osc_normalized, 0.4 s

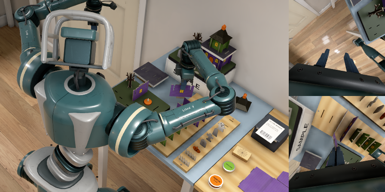R 486 -166 144, 0 0 -100, -80 -59 0, 2. L 470 314 198, 0 -1 -100, -82 -57 1, 48. Base. Camera -681 -666 1320, 61 36 -71, 58 -81 9

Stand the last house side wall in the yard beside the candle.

[-0.184, 0.221, -0.029, -0.001, -0.004, 0.462, 1.00, 0.000, 0.000, 0.000, 0.000, 0.000, 0.000, 0.13, 0.000, 0.000, 0.000]
